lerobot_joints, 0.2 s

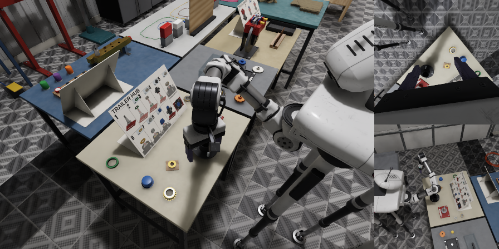R joints -3 116 -58 103 -53 109 -38, 401 348 381, -6 2 -100, 35 94 0, 84. Torso joints 599. Base. Camera 192 643 944, 44 -47 -77, -73 -68 0
{"j1.pos": -2.9, "j2.pos": 115.9, "j3.pos": -58.0, "j4.pos": 103.0, "j5.pos": -52.7, "j6.pos": 108.8, "j7.pos": -38.3, "grip.pos": 76, "t1.pos": 598.6, "forward.pos": 0.0, "left.pos": 0.0, "turn_left.pos": 0.0}

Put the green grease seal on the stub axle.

{"j1.pos": 0.0, "j2.pos": 114.9, "j3.pos": -62.8, "j4.pos": 101.2, "j5.pos": -55.5, "j6.pos": 103.5, "j7.pos": -29.0, "grip.pos": 76, "t1.pos": 598.6, "forward.pos": 0.0, "left.pos": 0.0, "turn_left.pos": 0.0}
